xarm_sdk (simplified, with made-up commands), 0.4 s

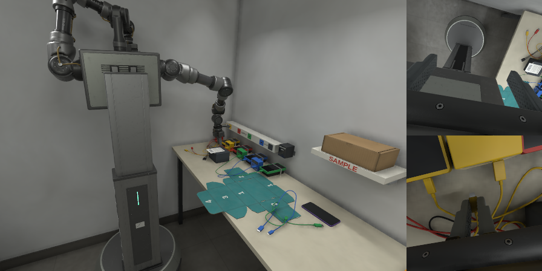R 210 -701 56, 0 -18 -98, -100 1 0, 11. L 260 -58 639, 0 0 -100, 0 -100 0, 110. Base. Camera -1141 95 653, 85 -41 -32, -42 -91 3
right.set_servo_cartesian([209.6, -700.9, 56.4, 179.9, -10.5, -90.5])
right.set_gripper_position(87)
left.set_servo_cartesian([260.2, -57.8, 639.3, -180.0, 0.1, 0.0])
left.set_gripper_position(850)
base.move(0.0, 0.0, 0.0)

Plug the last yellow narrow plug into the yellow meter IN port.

right.set_servo_cartesian([201.1, -723.3, 46.9, 179.9, -10.5, -90.4])
right.set_gripper_position(0)
left.set_servo_cartesian([260.2, -58.4, 639.3, -179.9, 0.1, 0.0])
